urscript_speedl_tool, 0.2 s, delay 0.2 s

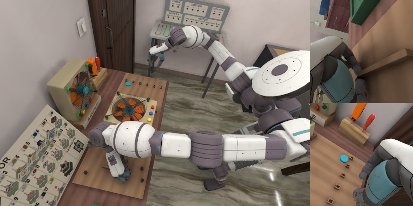R 75 680 960, 0 100 1, -98 0 18, 13, tips 22 34 153, 23 82 154, 9 54 93. L -36 860 298, 54 83 13, -24 1 97, 1, tips 24 -42 132, 27 -73 134, 9 -55 80. Base. Camera 1697, 8 74 66, 99 -11 0

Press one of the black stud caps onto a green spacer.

speedl(in_tool([0.000, 0.000, 0.000, 0.00, 0.00, 0.00]), a=5) # right
rq_move(226) # right
set_thumb([0.000, 0.000, 0.000]) # right
set_index([0.000, 0.000, 0.000]) # right
set_middle([0.000, 0.000, 0.000]) # right
speedl(in_tool([-0.035, 0.010, -0.042, 0.03, 0.24, 0.05]), a=5) # left
rq_move(255) # left
set_thumb([-0.004, 0.017, 0.010]) # left
set_index([-0.002, -0.009, 0.011]) # left
set_middle([0.000, 0.000, 0.000]) # left
set_base([0.000, 0.000, 0.00])
